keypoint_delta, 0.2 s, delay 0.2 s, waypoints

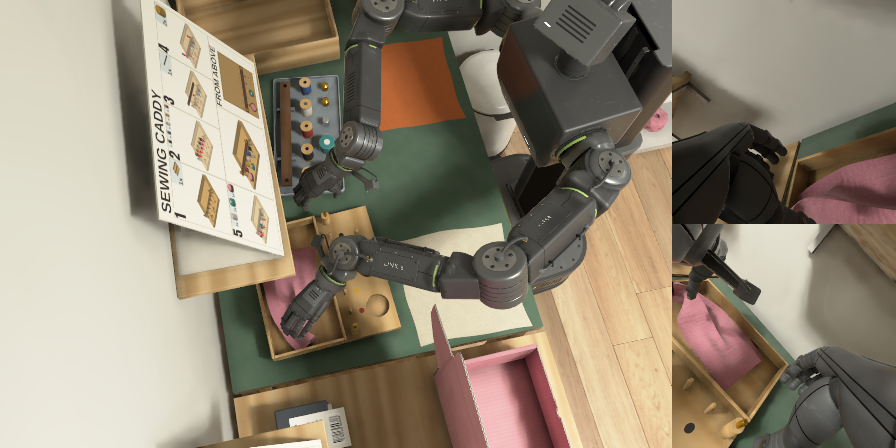R -91 1311 558, -2 100 -1, -93 -3 -37, 59, tips 13 4 105, 17 75 106, 3 75 105, -11 76 102, -23 77 91. L -136 1362 314, -21 95 -22, 67 31 67, 67, tips 13 0 105, 18 -79 105, 3 -79 106, -11 -76 103, -24 -76 91. Base. Camera 1458, -4 93 36, 100 4 0

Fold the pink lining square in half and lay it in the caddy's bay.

R501500500494500499502500501t500500500i500500500m500500500r500500500l500500500 L501497500503502502496500496t500502499i500499500m500498500r501495499l501495498 B500500500
